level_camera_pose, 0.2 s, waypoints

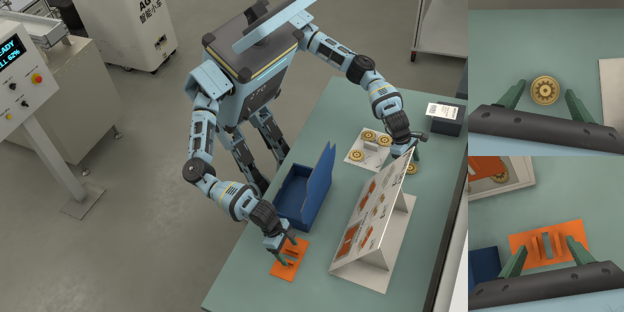R -32 1384 794, 33 92 -19, -47 -1 -89, 77. L 467 1397 1140, 27 92 -27, -71 1 -71, 79. Base. Camera 1423, -12 73 67, 99 16 0
R492846448533592481453499411077 L617849535527592473429501429079 B500500500

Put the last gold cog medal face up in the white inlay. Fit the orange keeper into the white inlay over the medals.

R492849448533592481453499412077 L617852535528592474430501429079
